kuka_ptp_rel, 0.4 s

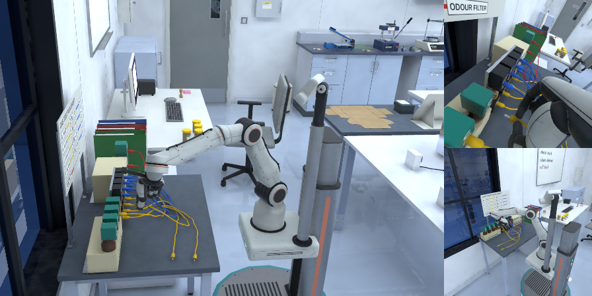R joints -26 20 83 -67 100 96, 654 128 142, 23 6 -97, 0 -100 -6, 0, tips 25 54 154, 27 80 156, 9 64 89, -14 61 80, -31 59 72. Torso joints 347. Base. Camera 560 1735 1109, -14 -91 -40, -99 13 4

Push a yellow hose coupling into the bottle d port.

PTP_REL {A1 0.33, A2 1.31, A3 -1.84, A4 -0.15, A5 0.31, A6 -0.70}
SET_thumb({thumb_x 1.0, thumb_y -1.6, thumb_z 1.1})
SET_index({index_x 0.4, index_y 1.9, index_z 1.1})
